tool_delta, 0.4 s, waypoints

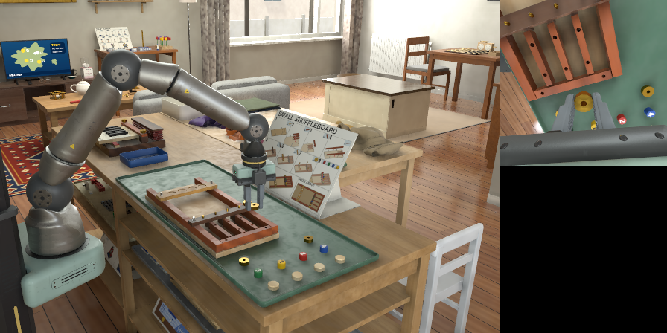R 12 561 1247, 0 100 0, 92 0 38, 25. Base. Camera 693, 0 34 94, 100 0 0

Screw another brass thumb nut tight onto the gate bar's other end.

R553433499501501404476 B500500500
